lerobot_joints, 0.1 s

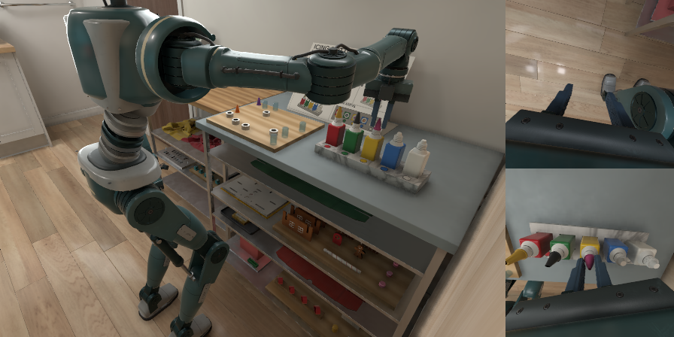R joints 89 69 -82 72 -93 97 -15, 475 -520 999, -1 0 -100, 29 -96 0, 18. L joints 26 40 -117 72 -162 27 -86, 144 290 462, -1 0 -100, -1 -100 0, 61. Torso joints 398. Base. Camera -311 -790 1309, 61 59 -53, 70 -71 1
{"right_j1.pos": 88.7, "right_j2.pos": 69.4, "right_j3.pos": -81.6, "right_j4.pos": 72.0, "right_j5.pos": -92.8, "right_j6.pos": 97.2, "right_j7.pos": -14.6, "right_grip.pos": 17, "left_j1.pos": 26.4, "left_j2.pos": 39.6, "left_j3.pos": -117.2, "left_j4.pos": 72.5, "left_j5.pos": -161.8, "left_j6.pos": 27.3, "left_j7.pos": -85.9, "left_grip.pos": 56, "t1.pos": 397.9, "forward.pos": 0.0, "left.pos": 0.0, "turn_left.pos": 0.0}

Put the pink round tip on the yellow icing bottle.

{"right_j1.pos": 88.5, "right_j2.pos": 69.5, "right_j3.pos": -81.7, "right_j4.pos": 72.1, "right_j5.pos": -92.8, "right_j6.pos": 96.9, "right_j7.pos": -14.6, "right_grip.pos": 26, "left_j1.pos": 26.4, "left_j2.pos": 39.6, "left_j3.pos": -117.2, "left_j4.pos": 72.5, "left_j5.pos": -161.8, "left_j6.pos": 27.3, "left_j7.pos": -85.9, "left_grip.pos": 56, "t1.pos": 397.9, "forward.pos": 0.0, "left.pos": 0.0, "turn_left.pos": 0.0}
